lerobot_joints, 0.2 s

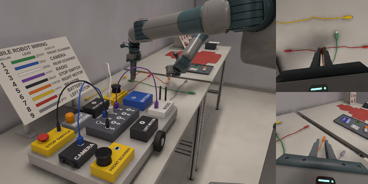R joints 81 8 -129 94 32 -93 -39, 688 -122 51, 72 -43 -55, -52 -86 0, 25. L joints 78 11 -95 47 83 -75 -114, 787 130 65, 4 2 -100, 48 -88 0, 13. Torso joints 824. Base. Camera -290 996 542, 70 -59 -39, -64 -76 0
{"right_j1.pos": 81.1, "right_j2.pos": 7.6, "right_j3.pos": -128.9, "right_j4.pos": 94.5, "right_j5.pos": 32.3, "right_j6.pos": -92.7, "right_j7.pos": -38.9, "right_grip.pos": 19, "left_j1.pos": 77.9, "left_j2.pos": 11.4, "left_j3.pos": -94.7, "left_j4.pos": 46.8, "left_j5.pos": 83.4, "left_j6.pos": -75.1, "left_j7.pos": -114.4, "left_grip.pos": 10, "t1.pos": 823.8, "forward.pos": 0.0, "left.pos": 0.0, "turn_left.pos": 0.0}

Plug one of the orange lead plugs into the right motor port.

{"right_j1.pos": 80.1, "right_j2.pos": 6.5, "right_j3.pos": -130.0, "right_j4.pos": 93.9, "right_j5.pos": 30.8, "right_j6.pos": -94.9, "right_j7.pos": -37.6, "right_grip.pos": 19, "left_j1.pos": 77.6, "left_j2.pos": 10.4, "left_j3.pos": -93.6, "left_j4.pos": 43.3, "left_j5.pos": 85.4, "left_j6.pos": -76.6, "left_j7.pos": -117.5, "left_grip.pos": 0, "t1.pos": 823.8, "forward.pos": 0.0, "left.pos": 0.0, "turn_left.pos": 0.0}
